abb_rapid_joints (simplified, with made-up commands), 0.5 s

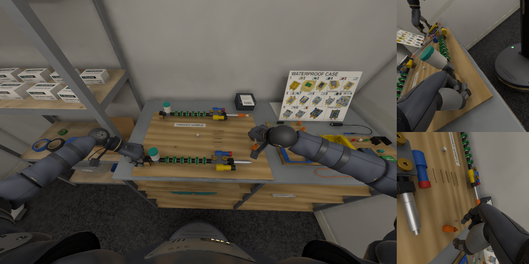R joints 52 62 -70 121 33 -68 26, 504 -272 106, 14 -39 -91, 86 50 -8, 23, tips 16 20 125, 15 73 125, 6 43 74, -10 41 66, -21 39 60. L joints 25 61 -41 94 99 -69 -78, 428 305 16, 0 0 -100, 0 100 0, 0, tips 35 -65 102, 21 -42 64, 5 -40 64, -10 -37 59, -22 -37 55. Torso joints 783. Base. Head 2 50. Camera 127 3 630, 64 2 -77, 3 -100 0
T_ROB_R: MoveAbsJ [52.1,62.1,-70.1,121.3,33.0,-67.6,25.6], v10, fine, tool0;
T_ROB_R: g_MoveTo 22.9;
T_ROB_R: Set_thumb [15.6,20.5,124.6];
T_ROB_R: Set_index [15.3,73.3,125.4];
T_ROB_R: Set_middle [6.2,43.5,73.9];
T_ROB_R: Set_ring [-10.1,40.7,65.9];
T_ROB_R: Set_little [-21.1,39.4,59.8];
T_ROB_L: MoveAbsJ [24.6,61.2,-40.6,93.9,99.4,-68.8,-78.1], v10, fine, tool0;
T_ROB_L: g_MoveTo 0.0;
T_ROB_L: Set_thumb [34.8,-64.7,102.2];
T_ROB_L: Set_index [20.6,-42.2,63.7];
T_ROB_L: Set_middle [5.3,-40.0,64.0];
T_ROB_L: Set_ring [-9.6,-37.4,58.6];
T_ROB_L: Set_little [-21.9,-37.4,54.6];
Set_torso [782.8];
Set_base [0.0,0.0,0.0];
Set_head [1.6,50.0];

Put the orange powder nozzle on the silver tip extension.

T_ROB_R: MoveAbsJ [45.8,65.9,-77.3,122.7,0.6,-53.3,21.9], v60, fine, tool0;
T_ROB_R: g_MoveTo 23.4;
T_ROB_R: Set_thumb [15.8,20.8,124.7];
T_ROB_R: Set_index [15.3,73.1,125.3];
T_ROB_R: Set_middle [6.2,43.6,73.6];
T_ROB_R: Set_ring [-10.1,40.7,65.0];
T_ROB_R: Set_little [-20.8,39.4,60.0];
T_ROB_L: MoveAbsJ [24.6,61.1,-40.8,93.9,99.2,-68.7,-78.0], v10, fine, tool0;
T_ROB_L: Set_thumb [34.7,-65.6,102.2];
T_ROB_L: Set_index [20.7,-42.4,63.4];
T_ROB_L: Set_middle [5.2,-40.8,64.4];
T_ROB_L: Set_ring [-9.6,-37.4,58.5];
T_ROB_L: Set_little [-21.3,-37.7,54.7];
Set_head [1.7,50.0];
